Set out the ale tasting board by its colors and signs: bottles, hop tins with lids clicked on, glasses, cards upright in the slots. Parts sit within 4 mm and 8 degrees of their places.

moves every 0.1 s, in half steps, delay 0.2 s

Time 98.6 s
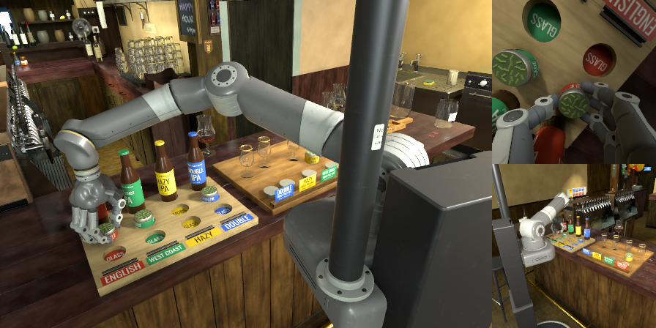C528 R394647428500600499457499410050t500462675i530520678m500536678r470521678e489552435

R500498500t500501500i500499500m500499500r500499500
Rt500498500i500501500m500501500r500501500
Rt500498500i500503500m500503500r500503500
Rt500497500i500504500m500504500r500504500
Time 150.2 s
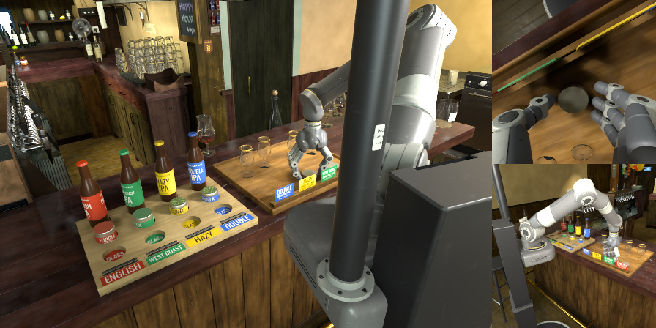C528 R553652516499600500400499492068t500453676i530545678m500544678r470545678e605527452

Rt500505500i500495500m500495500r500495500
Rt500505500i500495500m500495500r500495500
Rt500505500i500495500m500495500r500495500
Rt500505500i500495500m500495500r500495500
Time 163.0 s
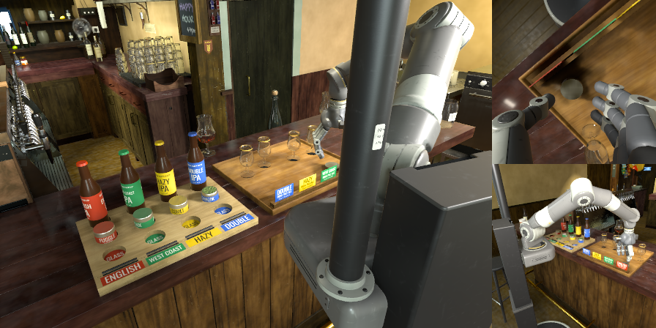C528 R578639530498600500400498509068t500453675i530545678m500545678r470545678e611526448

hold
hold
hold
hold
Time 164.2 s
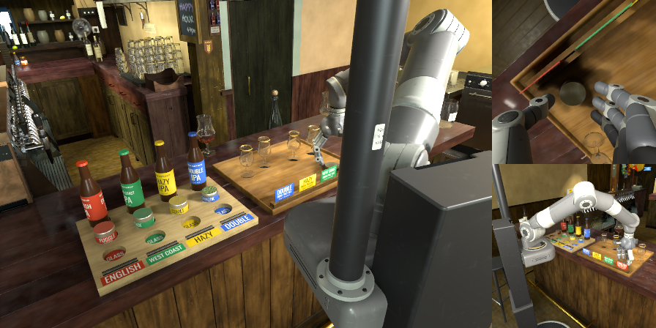C528 R578648531499600500400499509068t500453675i530545678m500545678r470545678e612530450

R500512500
R500504500
hold
hold
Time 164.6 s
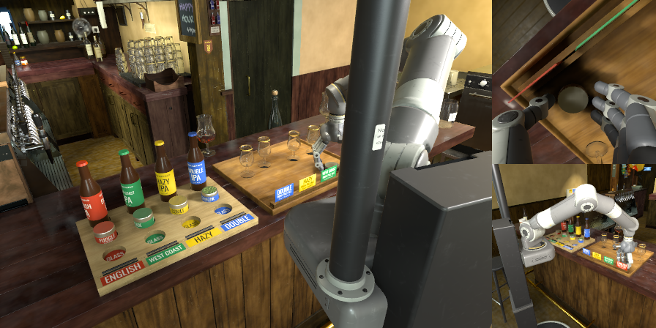C528 R578652531499600500400499509068t500453675i530545678m500545678r470545678e612533452

R500502500t500501501
Rt500504500i500496500m500496500r500496500
Rt500505500i500495500m500495500r500495500
Rt500505500
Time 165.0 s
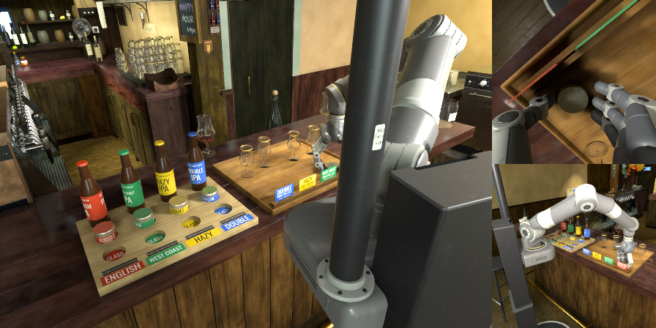C528 R578652531499600500400499509068t500453676i530545678m500545678r470545678e612533452

Rt500505500i500495500m500495500r500495500
Rt500505500i500495500m500495500r500495500
Ri500495500m500495500r500495500
Rt500505500i500495500m500495500r500495500
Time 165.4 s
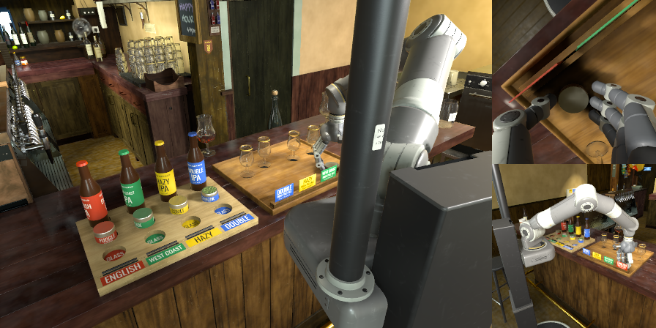C528 R578652531499600500400499509059t500457676i530540678m500539678r470540678e612533452

Rt500505500i500495500m500495500r500495500
Rt500500501i500495500m500501500r500495500
Rt500499500i500495500r500495500
Ri500495500r500495500
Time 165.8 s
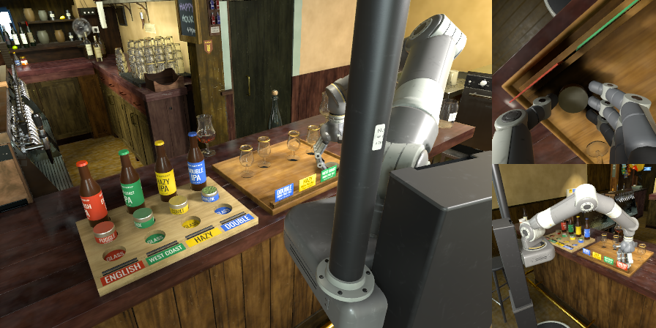C528 R578652531499600500400499509054t500459676i530534678m500536678r470535678e612533452

Ri500495500r500495500
R500502500i500495500r500495500
Ri500495500r500495500
Ri500495500r500495500
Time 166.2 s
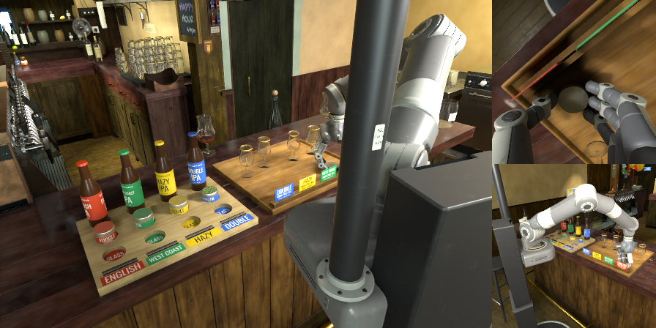C528 R578652531499600500400499509056t500458676i530528678m500537678r470529678e612533452

Ri500495500r500495500
Ri500495500r500495500
Ri500499500r500495500
Ri500501500r500495500
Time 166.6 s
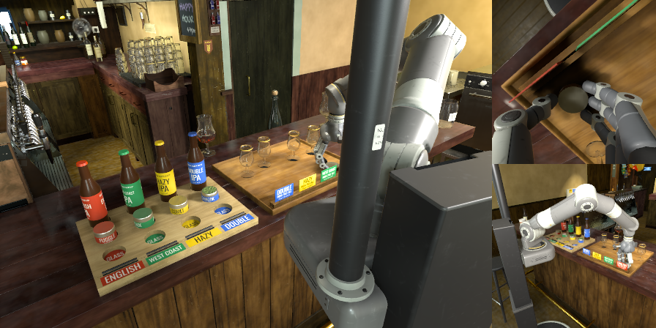C528 R578652531499600500400499509056t500458676i530523678m500537678r470523678e612533452

Rr500495500
Rr500495500
Rt500503500i500498500m500499500r500499500
Rt500504500m500498500
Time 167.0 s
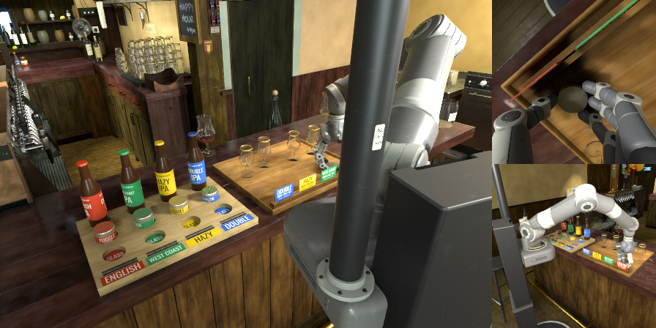C528 R578652531499600500400499509056t500457676i530523678m500537678r470519678e612533452

R501506498r500500499
R500510500i500498499r500499499
Rt500504499r500498499
hold
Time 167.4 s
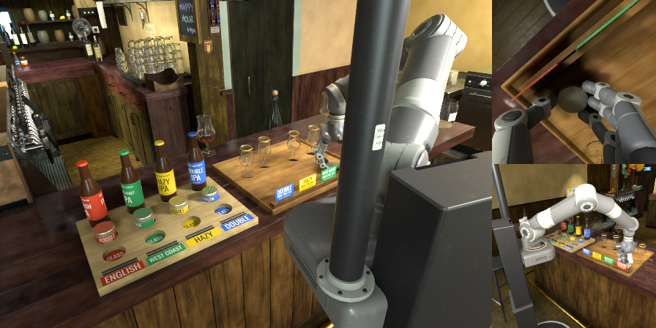C528 R578652531499600501400499509054t500458676i530523678m500536678r470519678e612533452

hold
R496492498
R491476495e505490489
R471468487500494500500t500504500m500499500
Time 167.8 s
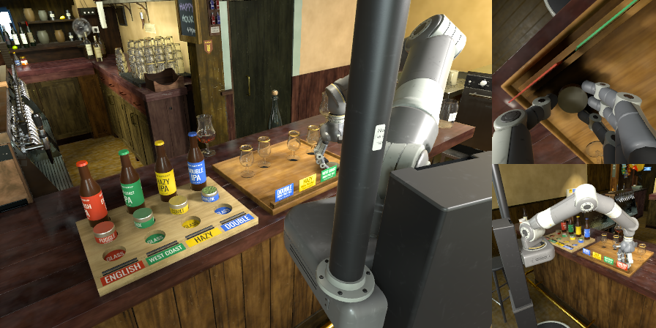C528 R578652531499600500400499509054t500458675i530522678m500536678r470519678e612533452

R449474472500486500500i500498500
R424482464500480500500
R409488458500478500500
R402490455499478502500e471482503
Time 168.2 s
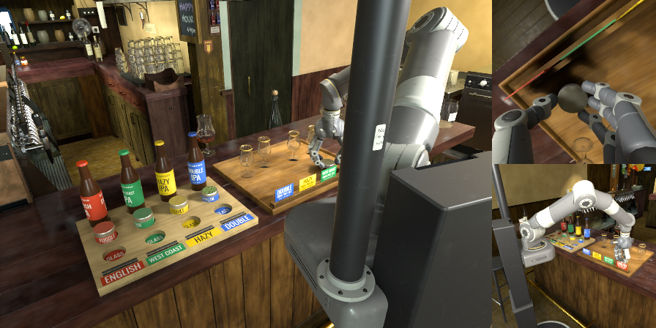C528 R570646527499600500400499502054t500459676i530522678m500536678r470519678e610529450

R403490453499478502500e472486506
R405490454500476500500e467486508
R405490457500476500500e463488511
R404490456497476501500e461490511
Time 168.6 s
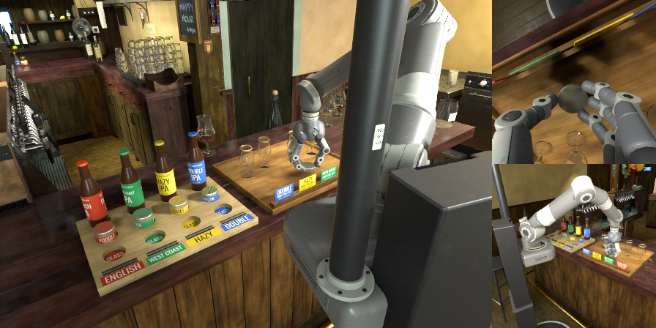C528 R548644517499600500401499484054t500459676i530522678m500536678r470519678e604524451

R404490456497478501500e458492512
R405490454500478500500e455494513
R405490454500476500500e455496513
R405490454499476502500e453498514
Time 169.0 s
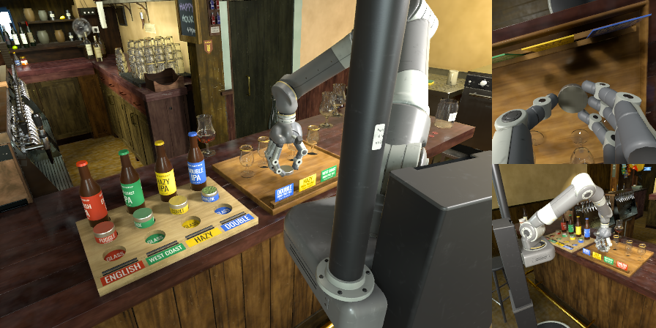C528 R527642507499600499406499467054t500459676i530522678m500536678r470519678e594522453

R404490456499478502500e450500515
R404490456500478500500e445502515
R404492456500476500500e443506516
R405490454499476502500e442506513
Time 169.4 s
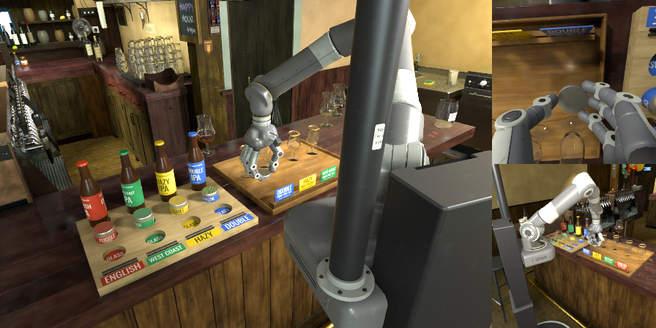C528 R505640496499600499413499451054t500459676i530522678m500536678r470519678e583521456

R405490454499478502500e438508511
R404490456500478500500e434510511
R405490457500476500500e433512509
R411492459501478503500e436512506
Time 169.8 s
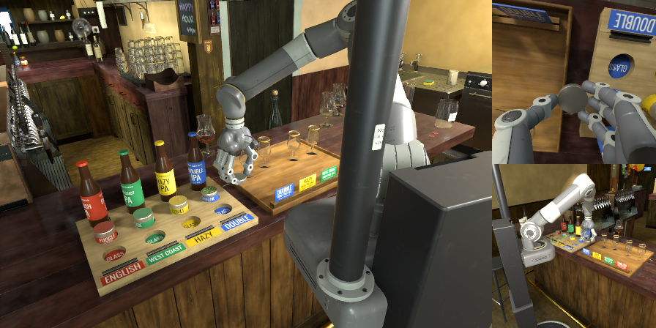C528 R484638486499600499424499436054t500459676i530522678m500536678r470519678e569522459

R422494463501482503500e442512504
R448506474500488500500e457514505
R473518486500494500500e476516508
R491514495
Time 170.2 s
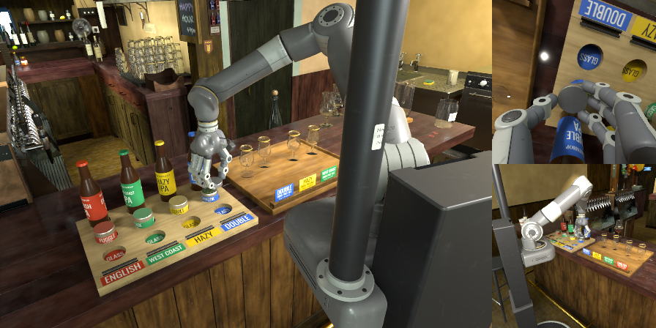C528 R465636477499600499434499425054t500459676i530522678m500536678r470519678e555525461

hold
hold
hold
R498500499500498500500
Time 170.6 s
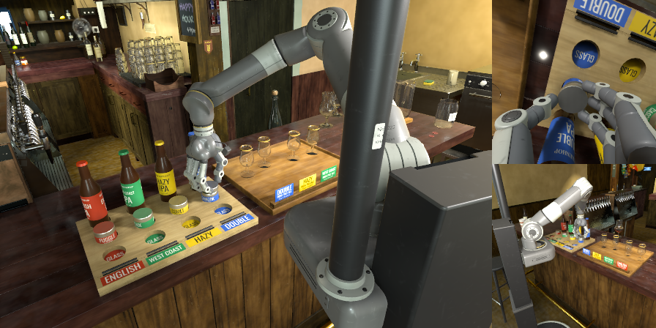C528 R463639476499600499435499424054t500459676i530522678m500536678r470519678e551527462

R500500500
hold
hold
hold
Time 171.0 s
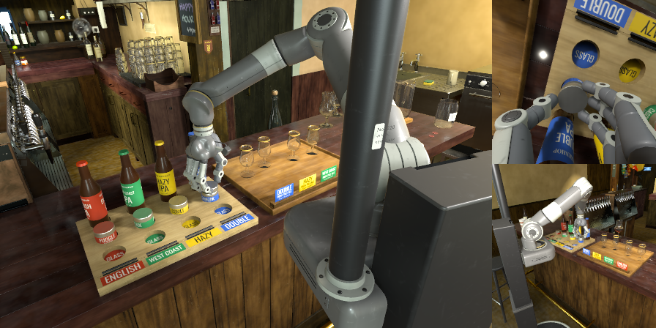C528 R463639476499600499436499423054t500459676i530522678m500536678r470519678e551527462

hold
R498500499
R497504496501500498500
R497510496
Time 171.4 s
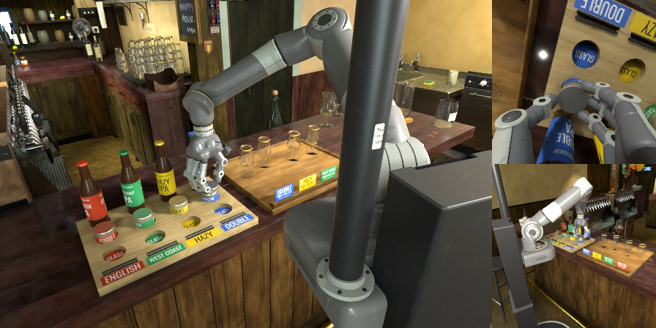C528 R463639476499600499436499423054t500459676i530522678m500536678r470519678e551527462

R498516499
R502518501
R502516501
R500510500
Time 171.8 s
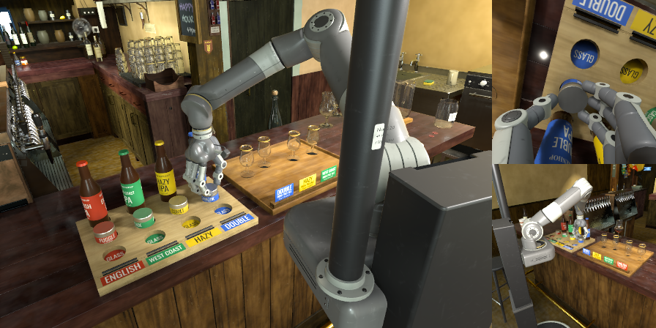C528 R462641476500600500436500423054t500459676i530522678m500536678r470519678e550528462

hold
hold
Rt500510498i500495499m500495499r500496499
R500506500t500519495i500490497m500490498r500491497
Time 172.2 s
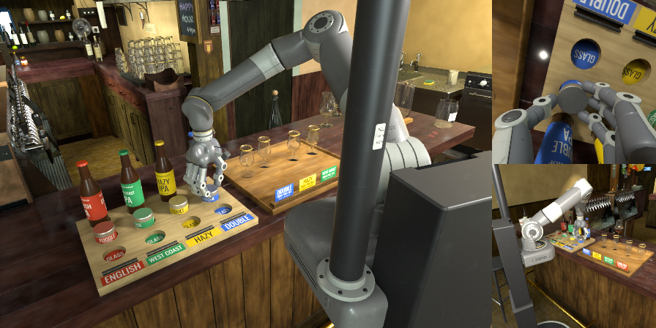C528 R462642476500600500436500423054t500459676i530522678m500536678r470519678e549528463

R500512500t500528492i500486495m500486497r500487496
R500518500
R500524500m500486497r500487496
R500528500i500487496
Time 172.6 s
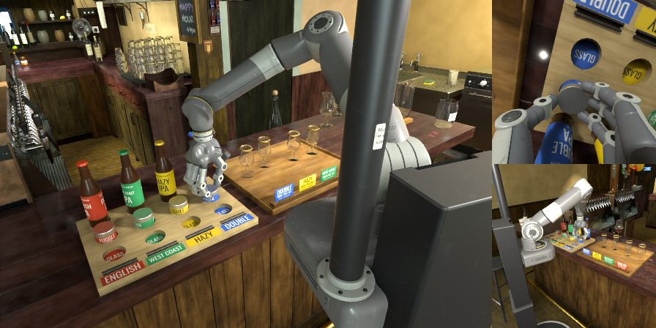C528 R463643476500600500436500423051t500460675i530521677m500535678r470518677e549529463

R500534500
R500538500
R500538500
hold
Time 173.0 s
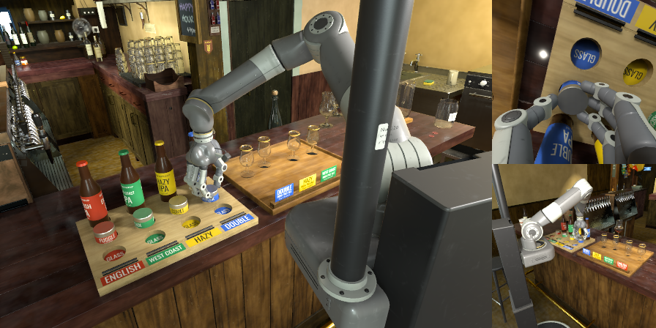C528 R462644476499600500436500423050t500460675i530520677m500534677r470517677e549529463

R501526503
R501512503
R500502500
R500494500
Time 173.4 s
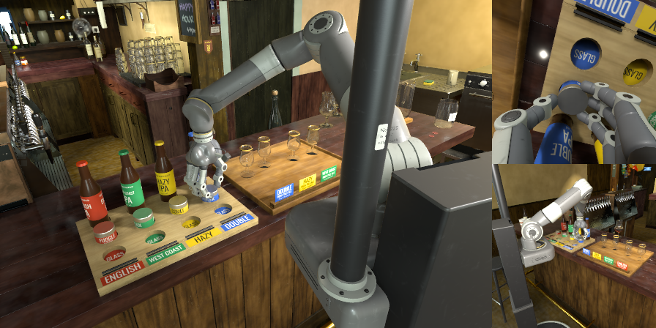C528 R462643476500600500436500423051t500460675i530520677m500534677r470517677e549529463

R500492500
Ri500486496r500486495
hold
hold
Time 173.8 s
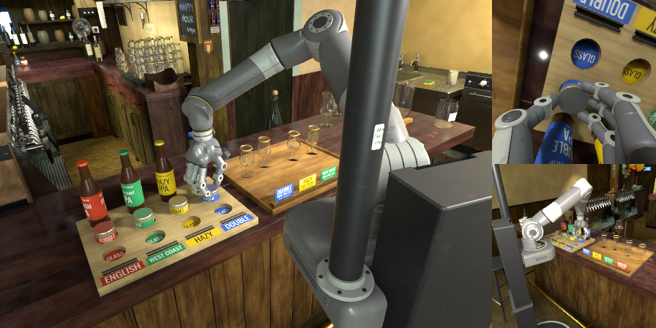C528 R462642476500600500436500423051t500461675i530520677m500535678r470518678e549528462

R500502500
Rt500520495i500490496m500489498r500489496e504510506
Rt500507499i500496499m500496500r500496499
Rt500499500i500501500m500501500r500501500
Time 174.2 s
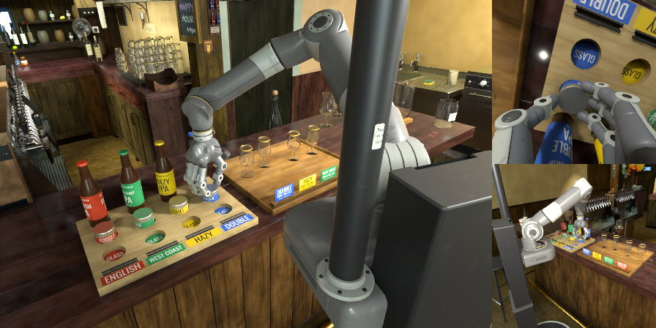C528 R462642476500600500436500423051t500461675i530520678m500535678r470518678e549528462

Rt500498500i500502500m500502500r500502500
Rt500497500i500503500m500504500r500503500
Rt500497500i500504500m500504500r500504500
Rt500488500i500516500m500510500r500520500
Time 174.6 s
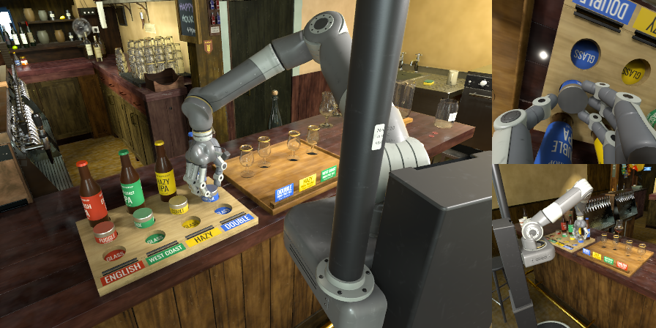C528 R462642476500600500436500423055t500458675i530522678m500537678r470520678e550529463

Rt500491501i500520500m500507500r500526500
R500496500t500495501i500520500m500504500r500521500
R502482501t500502500i500510500r500510500
R504466502t500505500i500503500m500499500r500501500
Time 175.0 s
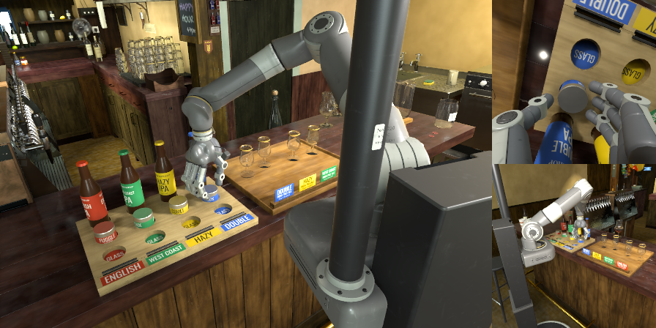C528 R462642476500600500436500423072t500450676i530538678m500545678r470539678e550529463

R510454507500504500500t500505500i500499500
R520450517500508500500t500504500i500497500m500497500r500497500
R543456535500512500500t500502500i500499500m500499500r500499500
R561464551500518500500
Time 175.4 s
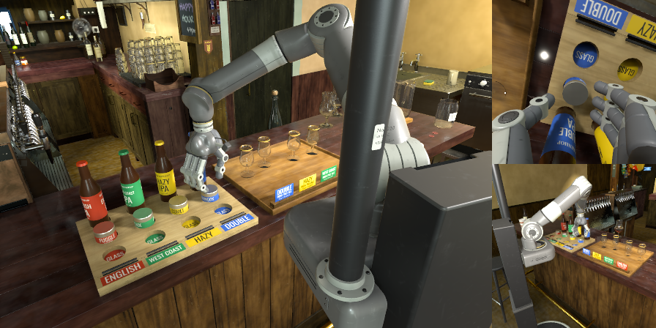C528 R464634477500600500435500424068t500453676i530544678m500544678r470544678e552525461

R566468560498522499500
R564470568500524500500e545492496
R557472574500524500500
R554472579500522500500
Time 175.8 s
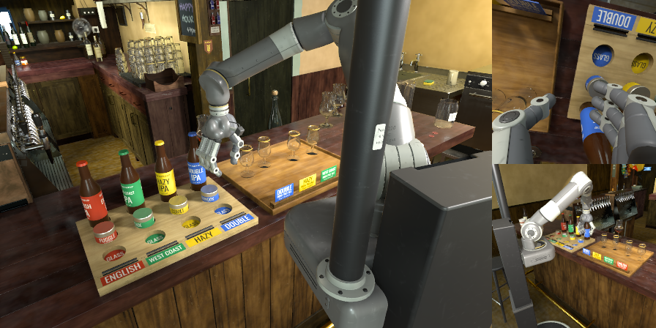C528 R477626489500600500424499435065t500454676i530543678m500543678r470543678e561519457

R548474583501522498500
R541474583501524498500
R534476580501522498500
R530480573501518498500e500518513
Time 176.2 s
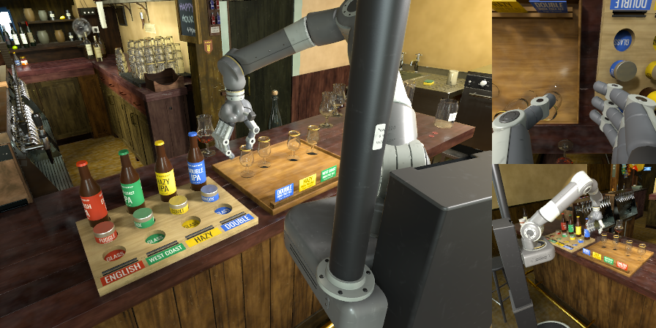C528 R489620507500600500414499449065t500454676i530543678m500543678r470543678e568519457

R522494554500512500500e500520513
R513506531500508500500e498512508
R504506513503504499500e498504504
hold
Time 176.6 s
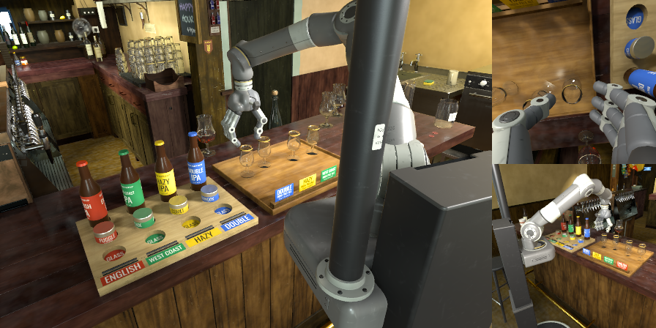C528 R494617521500600499408499460065t500454676i530543678m500543678r470543678e568522460

hold
hold
hold
hold
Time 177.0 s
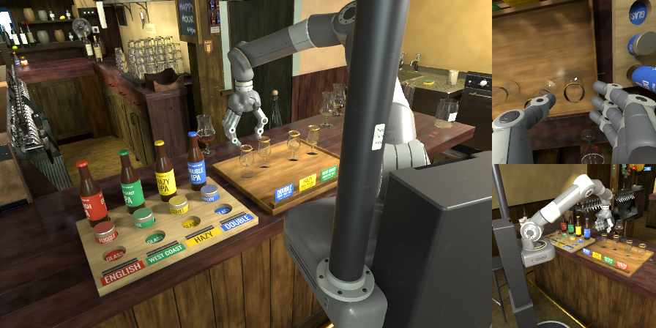C528 R495617522500600500408500461065t500454676i530543678m500543678r470543678e568523460

R498514499
R497532501
R498552504
R499564502
R500568500
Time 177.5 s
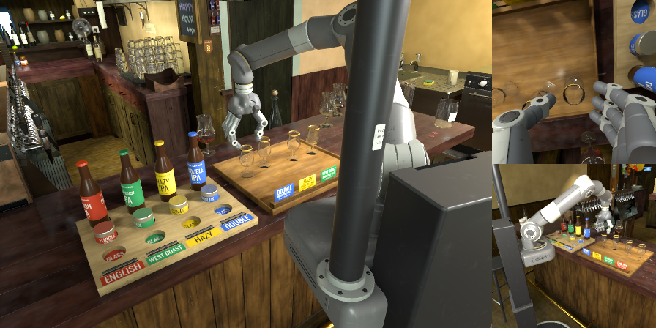C528 R494621522500600500408500461065t500454676i530543678m500543678r470543678e568524461

R498562499t500503500i500497500m500497500r500498500e502532519
R499550497i500498500m500498500
R502534501t500503500i500498500m500497500
R502516501t500504499i500498499r500498499
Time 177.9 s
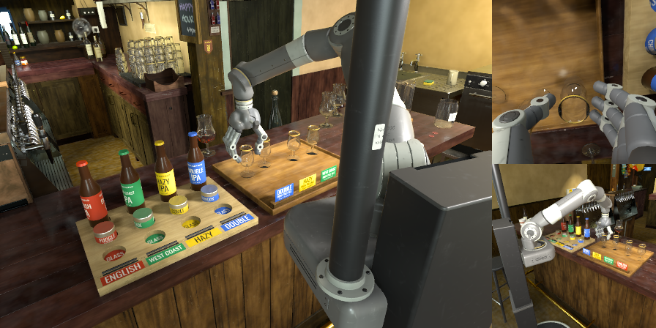C528 R494635522500600500408500461065t500455676i530543678m500543678r470543678e567531465

Rt500501500i500499500m500499500r500499500
hold
hold
Rt500505500i500495500m500495500r500495500
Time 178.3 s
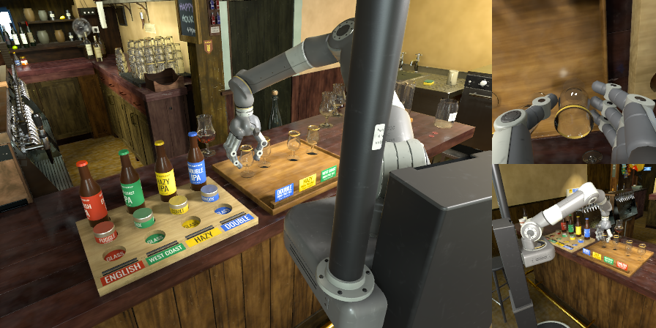C528 R494640522500600500408500461059t500457676i530540678m500540678r470540678e567533467

hold
Rt500505500i500495500m500495500r500495500
Rt500505500i500495500m500495500r500495500
Rt500505500i500495500m500495500r500495500
Rt500501500i500494500m500499500r500495500
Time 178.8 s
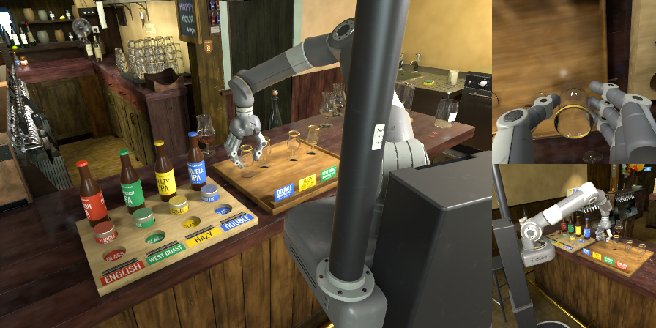C528 R494640522500600500408500461051t500462676i530536678m500536678r470536678e567533467

Rt500499500i500495500r500495500
Ri500495500r500495500
Ri500495500r500495500
Ri500495500r500495500
